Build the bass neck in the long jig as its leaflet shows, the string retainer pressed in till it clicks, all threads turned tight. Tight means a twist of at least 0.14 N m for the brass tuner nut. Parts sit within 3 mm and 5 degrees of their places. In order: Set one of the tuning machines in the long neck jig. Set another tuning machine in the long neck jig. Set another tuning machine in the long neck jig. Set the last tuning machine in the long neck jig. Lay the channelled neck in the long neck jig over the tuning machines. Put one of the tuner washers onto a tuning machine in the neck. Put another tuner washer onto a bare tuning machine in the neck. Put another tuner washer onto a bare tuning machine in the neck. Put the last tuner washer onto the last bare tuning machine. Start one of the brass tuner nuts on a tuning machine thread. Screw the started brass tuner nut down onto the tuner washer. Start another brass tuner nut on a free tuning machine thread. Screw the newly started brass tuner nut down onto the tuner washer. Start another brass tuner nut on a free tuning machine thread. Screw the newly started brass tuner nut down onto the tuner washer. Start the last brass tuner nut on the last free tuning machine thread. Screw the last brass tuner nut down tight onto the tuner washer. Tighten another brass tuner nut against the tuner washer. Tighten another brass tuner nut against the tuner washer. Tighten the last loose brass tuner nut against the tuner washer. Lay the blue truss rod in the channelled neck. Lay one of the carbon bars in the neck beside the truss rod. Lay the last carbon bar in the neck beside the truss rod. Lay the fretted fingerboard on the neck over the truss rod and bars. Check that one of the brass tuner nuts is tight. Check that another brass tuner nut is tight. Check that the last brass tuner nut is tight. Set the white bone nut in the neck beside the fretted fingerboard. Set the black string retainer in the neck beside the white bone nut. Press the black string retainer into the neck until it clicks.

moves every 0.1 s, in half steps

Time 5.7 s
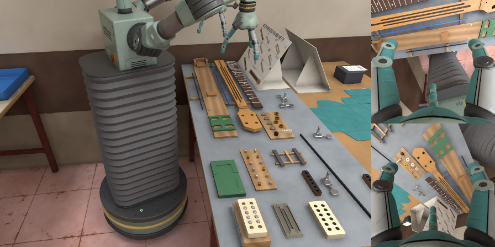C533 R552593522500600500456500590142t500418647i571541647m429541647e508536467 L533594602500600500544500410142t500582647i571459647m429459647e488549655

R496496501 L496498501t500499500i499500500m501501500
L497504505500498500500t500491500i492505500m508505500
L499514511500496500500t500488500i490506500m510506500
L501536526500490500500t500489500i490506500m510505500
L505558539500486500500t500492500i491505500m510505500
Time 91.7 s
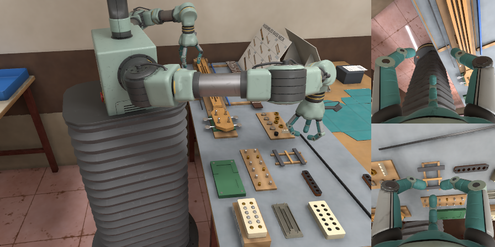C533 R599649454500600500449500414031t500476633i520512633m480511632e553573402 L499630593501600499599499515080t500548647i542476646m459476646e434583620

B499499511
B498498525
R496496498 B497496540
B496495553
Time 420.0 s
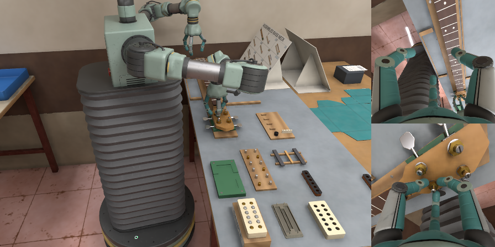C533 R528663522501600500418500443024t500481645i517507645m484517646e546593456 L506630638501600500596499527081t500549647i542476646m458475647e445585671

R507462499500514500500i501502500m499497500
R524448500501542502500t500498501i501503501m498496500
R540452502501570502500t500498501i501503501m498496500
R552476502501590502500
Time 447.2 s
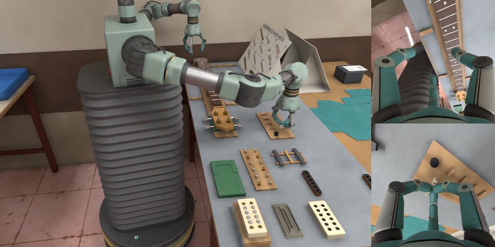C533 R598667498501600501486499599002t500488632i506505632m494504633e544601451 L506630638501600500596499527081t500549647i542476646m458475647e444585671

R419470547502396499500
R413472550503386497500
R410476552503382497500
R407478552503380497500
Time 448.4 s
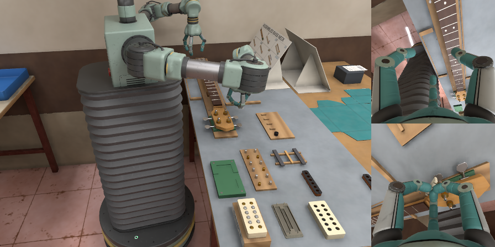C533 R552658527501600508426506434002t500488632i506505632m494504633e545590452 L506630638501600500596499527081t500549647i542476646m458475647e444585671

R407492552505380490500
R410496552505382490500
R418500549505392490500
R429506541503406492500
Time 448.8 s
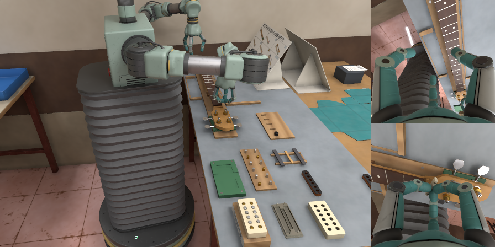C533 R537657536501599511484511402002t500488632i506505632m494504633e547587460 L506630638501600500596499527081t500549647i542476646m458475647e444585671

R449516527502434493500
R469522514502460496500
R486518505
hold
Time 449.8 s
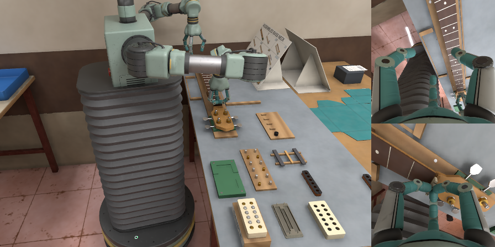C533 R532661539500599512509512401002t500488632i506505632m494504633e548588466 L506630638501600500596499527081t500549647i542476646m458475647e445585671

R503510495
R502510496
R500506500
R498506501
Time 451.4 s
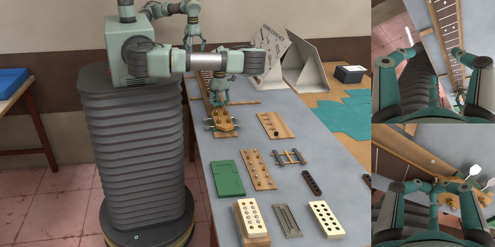C533 R532665539500600499509499400002t500488633i506505632m494504633e548587475 L506630638501600500596499527081t500549647i542476646m458475647e445585671

hold
Rt500503498i498498497m503497496
Rt500499499i504502499m495501499
Rt500496500i508504500m492504500
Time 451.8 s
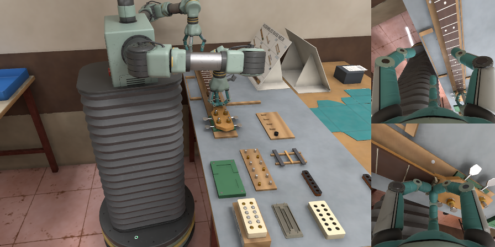C533 R532665540500600499509499400004t500487632i507505631m493505632e548587475 L506630638501600500596499527081t500549647i542476646m458475647e445585671

Rt500496500i507503501
Rm495503501
hold
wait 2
R499486498t500495500i505503500m495502500
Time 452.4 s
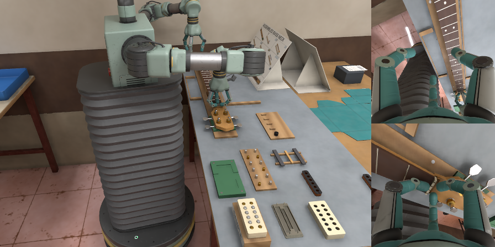C533 R532665540500600499509499400017t500483632i514508632m486509633e548587475 L506630638501600500596499527081t500549647i542476646m458475647e445585671

R500476497
R509462489500506500500
R521458479500514500500
R548464455500530500500
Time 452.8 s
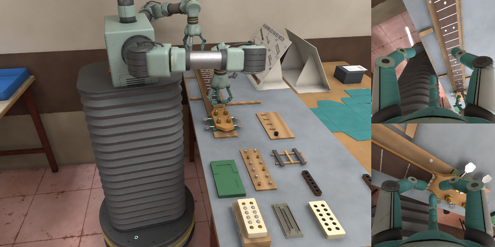C533 R533661539500600499507499400026t500479632i518511632m482510633e549583473 L506630638501600500596499527081t500549647i542476646m458475647e445585671

R577476433500544500500
R599490413500556500500
R611498405502562499500
R611504402502564499500
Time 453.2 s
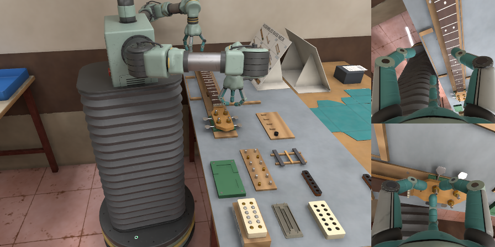C533 R548657526500600499477499403027t500478632i519511632m481511633e547582458 L506630638501600500596499527081t500549647i542476646m458475647e445585671

R611508402500566500500
R612510404500566500500
R614512402499566498500
R614516402500564497500
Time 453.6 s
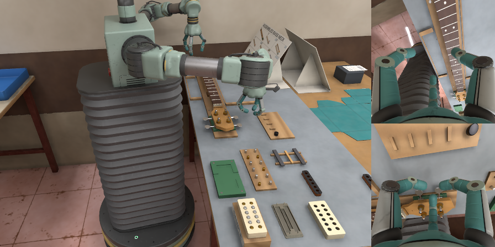C533 R568659509499600499441499419027t500478632i519511632m481511633e544584446 L506630638501600500596499527081t500549647i542476646m458475647e444585671

R610522403500562497500
R598528414500556497500
R580532427499548498500
R553530454499532498500
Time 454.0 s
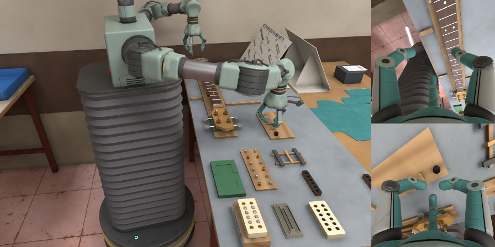C533 R586664494500600499417499444027t500478632i519511632m481511633e542588441 L506630638501600500596499527081t500549647i542476646m458475647e444585671

R526528475
R509518492
hold
R499500498502500499500
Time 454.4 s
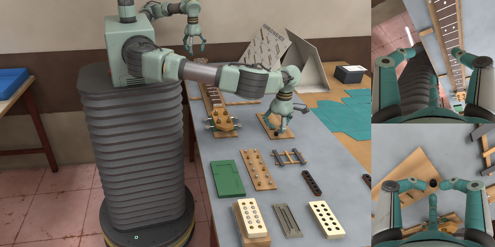C533 R589668491500600499414499450027t500478632i519511632m481511633e542590442 L506630638501600500596499527081t500549647i542476646m458475647e444585671

hold
hold
R496510498
R494524500500502500500
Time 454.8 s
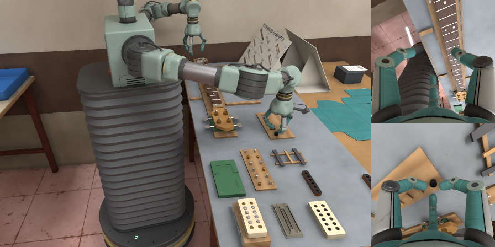C533 R589668491500600500414500450027t500478632i519511632m481511633e542591442 L506630638501600500596499527081t500549647i542476646m458475647e444585671

R494534500
R497534500
R497522497
R497510497
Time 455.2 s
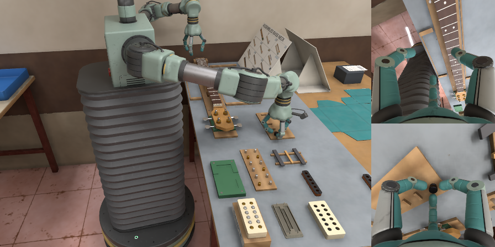C533 R589674491500600500413500451027t500478632i519511632m481511633e542594443 L506630638501600500596499527081t500549647i542476646m458475647e444585671

hold
Rt500505500i497498500m504498500
Ri496498500m505498500
Rt500505500i496498500m505498500
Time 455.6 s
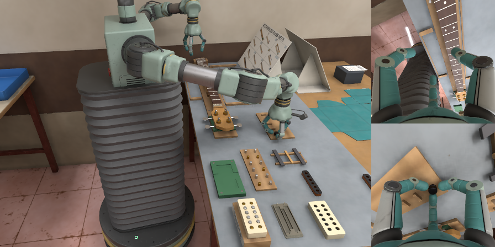C533 R589674491500600500413500451021t500482632i517510632m484509633e542594442 L506630638501600500596499527081t500549647i542476646m458475647e444585671

Rt500504500i496498500m505497499
Rt500503500i496498500m505497499
Rt500499500i496498500m500499500
Rt500500499i499500499m501499499
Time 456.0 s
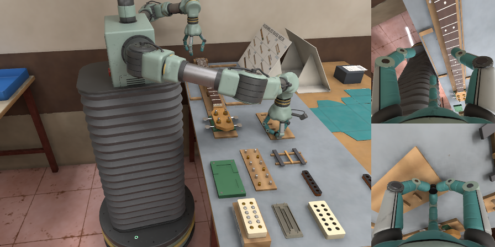C533 R589674491500600500413500451014t500484633i513508633m487508633e542594442 L506630638501600500596499527081t500549647i542476646m458475647e444585671

Rt500503498i497498497m505497497
Rt500505497i495497496m508496495
hold
Rm506496496
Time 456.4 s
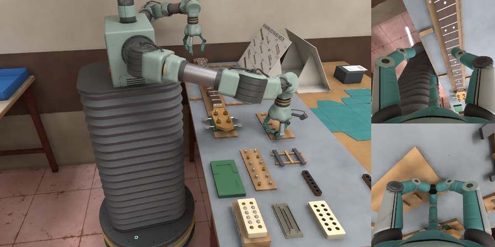C533 R589674491500600500413500450013t500485632i513507632m488507632e542594442 L506630638501600500596499527081t500549647i542476646m458475647e444585671

hold
hold
hold
R499488498
R496478501
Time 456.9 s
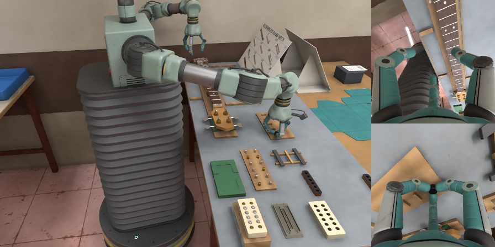C533 R589674491500600500413500450013t500485632i513507632m488507632e542594442 L506630638501600500596499527081t500549647i542476646m458475647e444585671

R482462510
R463452525500498500500
R430446548500496500500
R404446569
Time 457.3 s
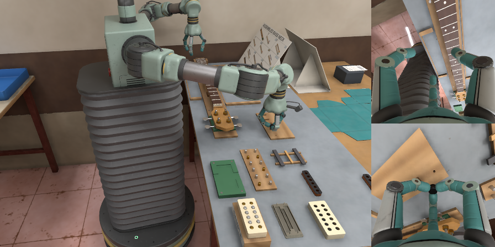C533 R584667495500600500414500450013t500485632i513507632m488507632e542590441 L506630638501600500596499527081t500549647i542476646m458475647e444585671

R381450583501496502500
R374456590501494502500
R369462594501494502500i495497497
R368470595500494500500t500504498i494496496m506496495
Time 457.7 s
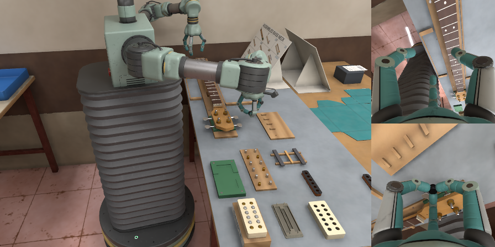C533 R561659512500600500415500447013t500485632i512507632m488507632e543587444 L506630638501600500596499527081t500549647i542476646m458475647e444585671

R367478594500494500500i495497497m506496496
R368486592
R379502583501496502500
R396518573501496502500
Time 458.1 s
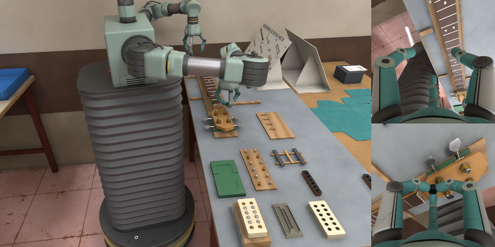C533 R539658528501600500417500444012t500485632i512507632m488507632e547588457 L506630638501600500596499527081t500549647i542476646m458475647e444585671

R430532548
R462534526
R486526505
hold
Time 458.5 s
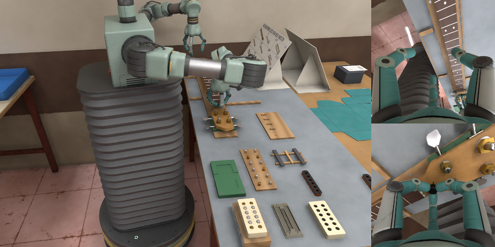C533 R532663533500600500417500444012t500485632i512507632m488507632e548593465 L506630638501600500596499527081t500549647i542476646m458475647e445585671

R499502496
hold
hold
R497502500
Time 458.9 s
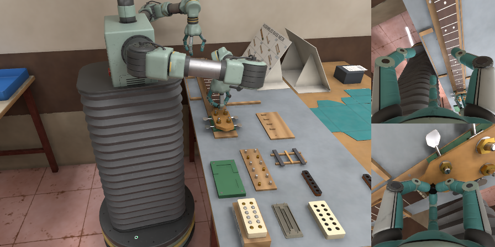C533 R532663533500600500417500444012t500485632i512507632m488507632e547593465 L506630638501600500596499527081t500549647i542476646m458475647e445585671

R497506500
R497508500
R499508498
R499508498
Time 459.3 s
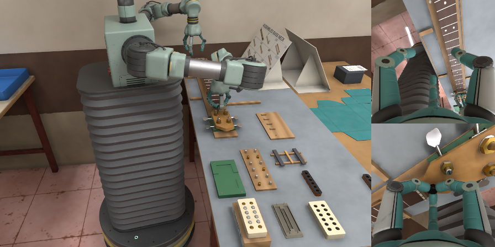C533 R532665533500600500417500444012t500485632i512507632m488507632e547594466 L506630638501600500596499527081t500549647i542476646m458475647e445585671

R499508498
hold
R499502498
hold
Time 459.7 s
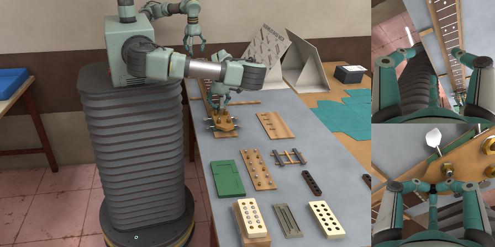C533 R532666533500600500417500444012t500485632i513507632m488507632e547595466 L506630638501600500596499527081t500549647i542476646m458475647e445585671

hold
hold
Rt500503499i496498498m504497497
Rt500501499i499499499m501499499
Rt500499500i501500500m499500500
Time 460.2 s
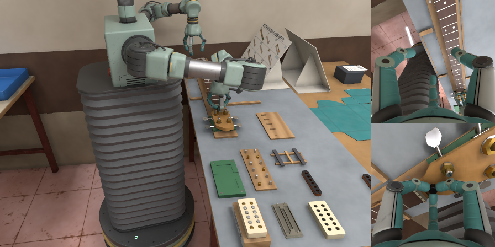C533 R532666533500600500417500444014t500485632i513507632m488507632e547595466 L506630638501600500596499527081t500549647i542476646m458475647e444585671

Rt500498500i502501500m498501500
Rt500498500m498501500
hold
R499496498
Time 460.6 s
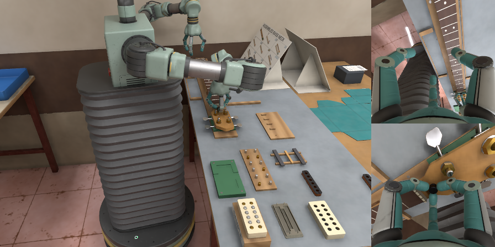C533 R532666533500600500418500443018t500482632i515508632m486508632e547595466 L506630638501600500596499527081t500549647i542476646m458475647e444585671

R499490498
R499484498
R500480497
R500482494
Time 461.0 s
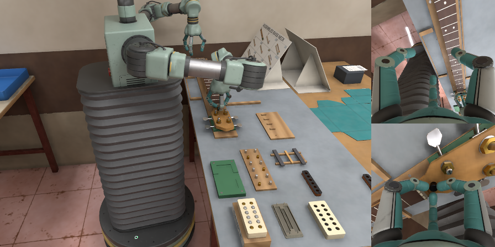C533 R532665534500600500418500443018t500482632i515508632m486508633e547594466 L506630638501600500596499527081t500549647i542476646m458475647e445585671

R500486494i500501500m499501500
Ri501501500
Rt500499500m499501500
Rt500504500i497498500m504498500
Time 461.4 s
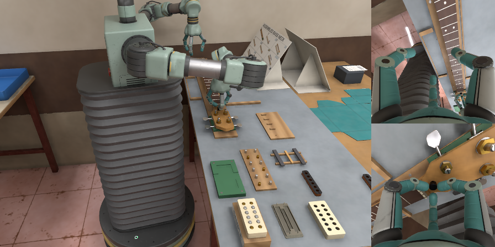C533 R533663533500600500418500443020t500482632i516509632m485509633e548593465 L506630638501600500596499527081t500549647i542476646m458475647e445585671

Rt500505500i496498500m504497500
Ri496498500m504497500
Rt500504500i496498500m504497500
Rt500504500i496498500m504498500
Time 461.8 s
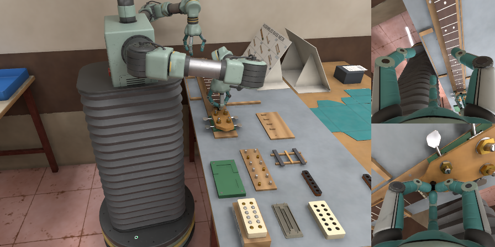C533 R533663533500600500417500444008t500488632i511506632m490506633e548593465 L506630638501600500596499527081t500549647i542476646m458475647e445585671

Rt500504500i496498500m505498500
Rt500504500i496498500m505497500
Rt500504500i496498500m505497499
Rt500504500i496498500m503498499
R499504498t500501499i497499498m503498497
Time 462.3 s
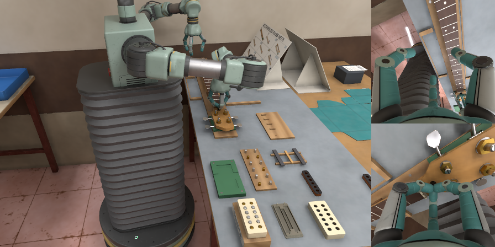C533 R533663533500600500417500444000t500492633i507504633m494504634e548593465 L506630638501600500596499527081t500549647i542476646m458475647e445585671

R499510498t500503498i496498497m505497497
R499516498
R500520497
R500524497t500506496i491495494m510494493
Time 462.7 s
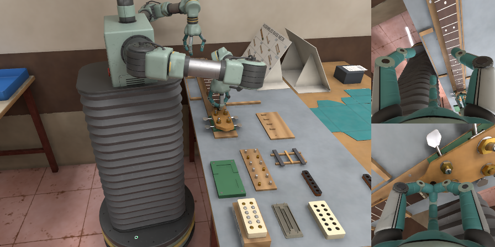C533 R532664533500600500418501443000t500493632i508504632m494504633e547594465 L505630638501600500596499527081t500549647i542476646m458475647e445585671

R500530497t500514489i480489483m520488482
R499530496t500521482i473484470m527484469
R502528496t500521482i473485470m527484469
R500528494i473485471
R500526494t500520483
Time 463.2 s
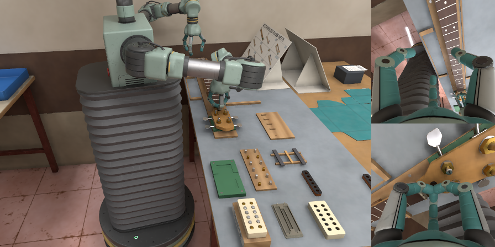C533 R532665533501600501418501443000t500495630i506504630m495504631e547594465 L505630638501600500596499527081t500549647i542476646m458475647e445585671

R500518494
R500508494
R500498494
R500490494i474485471m527484470
R499488496t500513489i480489481m520488480
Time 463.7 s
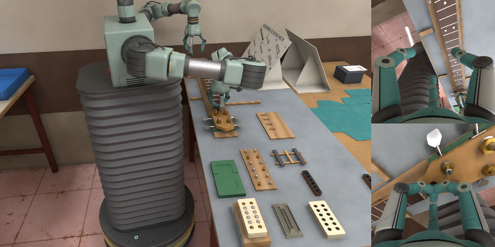C533 R533664533500600500418500443000t500495631i506503631m495503632e547594465 L506630638501600500596499527081t500549647i542476646m458475647e445585671

Rt500498497i496498494m503498494
Rt500488501i509506501m490505501
Rt500488502i510507502m488507501
hold
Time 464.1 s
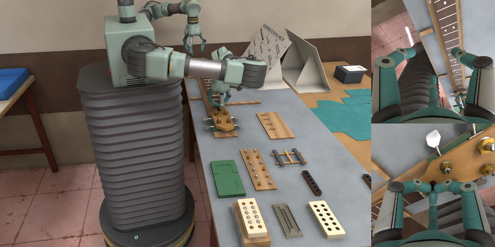C533 R532663533500600500417500444007t500487631i510505631m491505631e548593465 L506630638501600500596499527081t500549647i542476646m458475647e445585671

Rm495503501
R500498497
R500500497
R500506497
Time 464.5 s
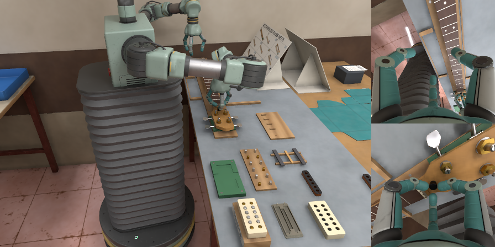C533 R533663533500600500418500443021t500481633i516509633m484509632e548593465 L506630638501600500596499527081t500549647i542476646m458475647e445585671

R499512498
R497516497
R499516498
R499510498
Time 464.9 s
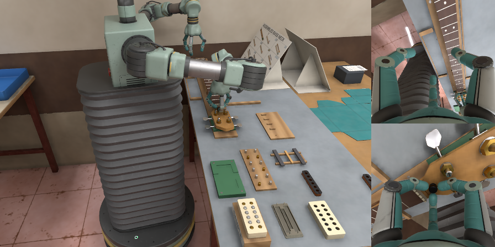C533 R533666533500600500418500443021t500481633i516509633m484509632e547595465 L506630638501600500596499527081t500549647i542476646m458475647e445585671

R499504498
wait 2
Rt500506500i496497500m504498500
hold
Rt500505500i495497500m504498500
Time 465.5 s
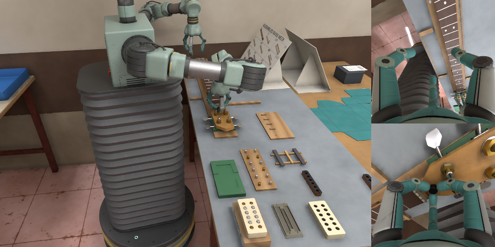C533 R533666533500600500417500443015t500485633i514508633m486508633e547595465 L506630638501600500596499527081t500549647i542476646m458475647e445585671

Rt500499499i499500499m504497500
Rt500502498i497498497m502499498
hold
Ri497498498
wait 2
R499496498
R499492498
R499490498
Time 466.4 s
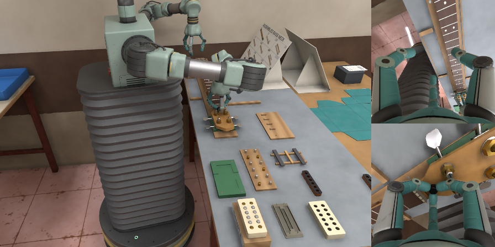C533 R533666533500600500417500444014t500485633i513508633m487508632e547595465 L506630638501600500596499527081t500549647i542476646m458475647e445585671

hold
hold
R497494497
hold
hold
